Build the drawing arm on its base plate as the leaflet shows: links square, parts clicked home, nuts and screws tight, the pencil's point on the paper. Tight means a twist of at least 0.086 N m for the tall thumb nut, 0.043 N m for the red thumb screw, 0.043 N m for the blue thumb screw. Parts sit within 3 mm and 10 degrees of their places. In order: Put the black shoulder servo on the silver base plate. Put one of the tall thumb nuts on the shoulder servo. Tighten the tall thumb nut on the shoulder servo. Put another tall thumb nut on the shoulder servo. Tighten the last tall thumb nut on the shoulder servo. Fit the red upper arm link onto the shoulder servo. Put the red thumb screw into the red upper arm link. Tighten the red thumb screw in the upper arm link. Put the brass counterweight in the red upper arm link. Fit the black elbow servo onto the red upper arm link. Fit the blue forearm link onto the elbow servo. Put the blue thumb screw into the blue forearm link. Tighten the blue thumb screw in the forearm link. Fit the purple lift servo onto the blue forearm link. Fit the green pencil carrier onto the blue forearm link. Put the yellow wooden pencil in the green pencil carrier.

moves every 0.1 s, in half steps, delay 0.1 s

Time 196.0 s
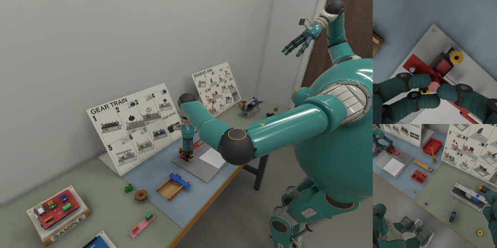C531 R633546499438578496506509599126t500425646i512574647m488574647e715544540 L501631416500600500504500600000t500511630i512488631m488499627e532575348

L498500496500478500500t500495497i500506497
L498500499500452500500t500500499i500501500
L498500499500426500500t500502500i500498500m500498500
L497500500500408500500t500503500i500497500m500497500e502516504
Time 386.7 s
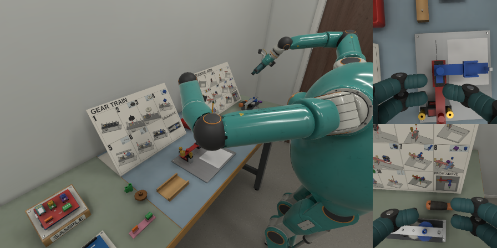C531 R610588554454582534560500580037t500472629i512526631m488526631e711535520 L511611434518596520573500432017t500518629i512483631m488484630e516565349

R581552565479534479500 L485460502526438485500
R572568557477534477500 L485460502528438490500
R556586546477536480500 L486460501529438494500
R539602534476536482500e459522526 L486460501531438495500
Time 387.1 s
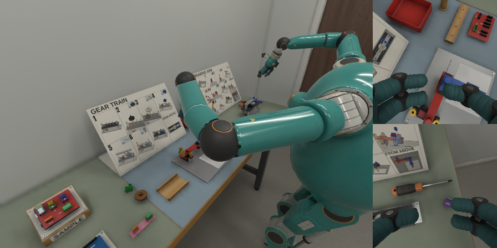C531 R629599568477593529578500562037t500472629i512526631m488526631e711537521 L508602435513588547596500473017t500518629i512483631m488484630e520562336

R521612521473534485500e448530532 L485460502531438501500
R506612511475534486500e441536531 L485460502530438505500
R500610503476532487500 L489468504527440505500
R499586504480526493500 L490456505527444508500
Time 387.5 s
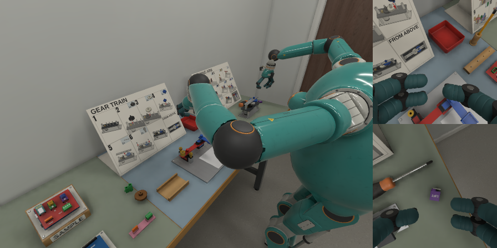C531 R635624572495599513592500539037t500472629i512526631m488526631e699544528 L504594435486574565598501520017t500518629i512483631m488484630e525555324

R502576501483520496500 L496480502517466504500
R500554500490514496500 L499492502507488501500
R498528499 L497498500
hold
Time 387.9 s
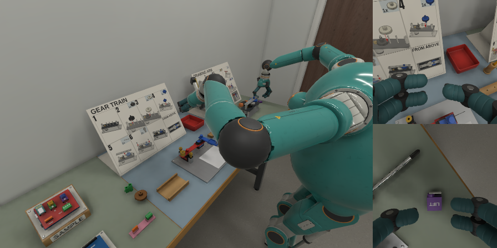C531 R635639573500600500597500523037t500472629i512526631m488526631e691552532 L502587436465564568589500545017t500518629i512483631m488484630e527553322

hold
hold
R500518500499502502500
R498532499499506502500
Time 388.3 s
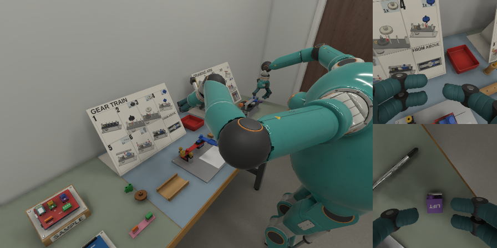C531 R635641573500600500597500523037t500472629i512526631m488526631e690553532 L502587436465564568589500545017t500518629i512483631m488484630e527553322

R500524497
hold
hold
R500500500
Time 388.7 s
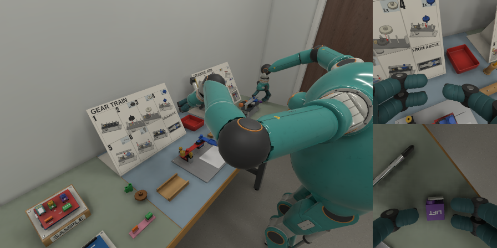C531 R635645572500600500598500520037t500472629i512526631m488526631e690555532 L502587436465564568589500545017t500518629i512483631m488484630e527553322

Rt500506500i500495500m500496500
Rt500507500m500495500
Ri500495500m500495500
Ri500495500m500495500
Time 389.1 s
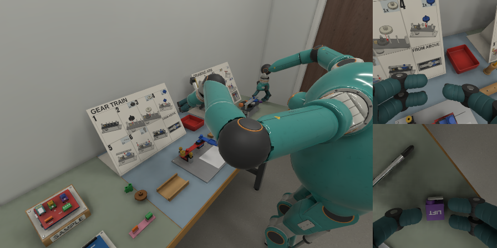C531 R635645572500600500598500520028t500478629i512522631m488523631e690555532 L502587436465564568589500545017t500518629i512483631m488484630e527553322

Ri500495500m500495500
Rt500501500i500495500m500495500
Rt500502500i500495500m500495500
Rt500503500i500495500m500495500
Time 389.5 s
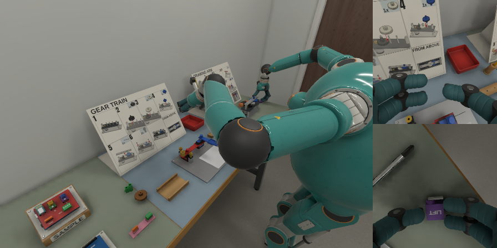C531 R635645572500600500598500521020t500480629i512517631m488517631e690555532 L502587436465564568589500545017t500518629i512483631m488484630e527553322

Rt500504500i500495500m500495500
Rt500504500i500495500m500495500
Rt500503498i500497498m500498498
Rt500509494i500492495m500493495
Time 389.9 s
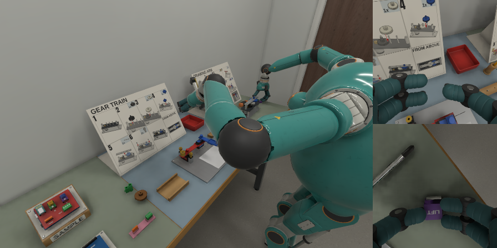C531 R635645572500600500598500521016t500481630i512514632m488514632e690554532 L502587436465564568589500545017t500518629i512483631m488484630e527553322

Rt500514491i500488492m500489493
Rt500516490i500487492m500488493
Rt500517490i500485492m500486493
hold
